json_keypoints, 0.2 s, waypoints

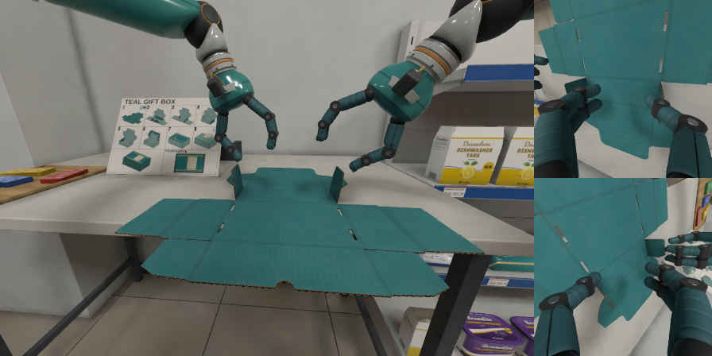R 559 -91 134, 21 60 -77, 27 72 64, 60, tips 0 -39 146, 12 38 147, -12 38 147. L 601 75 125, -3 -38 -92, 10 92 -38, 60, tips 0 39 145, 12 -38 146, -12 -38 147. Base. Head 5 18. Camera 196 9 190, 95 9 -30, 9 -100 0
{"right": {"points": [533.2, -163.0, 226.8, 547.9, -119.8, 108.7, 569.4, -61.7, 160.1], "thumb": [0.0, -39.5, 145.6], "index": [11.5, 38.2, 146.7], "middle": [-11.5, 38.0, 146.7]}, "left": {"points": [604.2, 120.0, 236.3, 605.0, 111.3, 110.2, 597.1, 37.8, 140.5], "thumb": [0.0, 39.2, 145.3], "index": [11.5, -38.3, 146.4], "middle": [-11.5, -37.5, 146.7]}, "base": [0.0, 0.0, 0.000], "head": [0.091, 0.308]}

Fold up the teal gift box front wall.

{"right": {"points": [484.1, -155.8, 229.2, 502.8, -117.9, 109.9, 535.8, -63.9, 159.2], "middle": [-11.5, 37.6, 146.6]}, "left": {"points": [590.0, 97.8, 238.3, 592.3, 107.6, 112.2, 580.5, 30.9, 131.3], "thumb": [0.0, 39.4, 145.4], "index": [11.5, -38.3, 146.3], "middle": [-11.5, -37.8, 146.7]}, "base": [0.1, 0.0, 0.000]}
